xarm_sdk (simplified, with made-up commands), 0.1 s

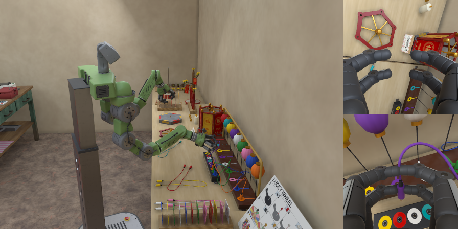R 694 -193 126, 82 -43 -37, -52 -84 -18, 0, tips 18 -5 128, 18 4 129, -18 11 128, -18 -11 129. L 597 357 298, 49 16 -86, 87 -11 48, 28, tips 18 22 131, 18 -22 131, -18 -22 131, -18 22 131. Base. Camera -333 -1738 1019, 39 85 -34, 91 -42 0
right.set_servo_cartesian([694.3, -193.1, 125.6, -154.0, -65.8, -55.9])
right.set_gripper_position(0)
right.move_thumb(17.5, -5.1, 128.3)
right.move_index(18.4, 3.9, 128.6)
right.move_middle(-18.4, 10.5, 128.2)
right.move_ring(-18.4, -10.8, 128.6)
left.set_servo_cartesian([596.7, 357.1, 297.9, 150.8, -11.0, 88.9])
left.set_gripper_position(189)
left.move_thumb(18.4, 22.0, 130.6)
left.move_index(18.4, -22.1, 130.9)
left.move_middle(-18.4, -22.1, 130.9)
left.move_ring(-18.4, 22.1, 130.9)
base.move(0.0, 0.0, 0.0)

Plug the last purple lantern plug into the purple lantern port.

right.set_servo_cartesian([738.4, -197.3, 120.5, -148.7, -80.8, -53.1])
right.move_thumb(18.3, 14.1, 112.5)
right.move_index(18.4, -25.6, 101.1)
right.move_middle(-18.4, -20.5, 103.1)
right.move_ring(-18.4, 21.0, 102.6)
left.set_gripper_position(192)
left.move_thumb(18.4, 22.1, 131.1)
left.move_index(18.4, -22.0, 131.0)
left.move_middle(-18.4, -22.0, 131.0)
left.move_ring(-18.4, 21.9, 131.2)
base.move(0.1, 0.1, 0.0)
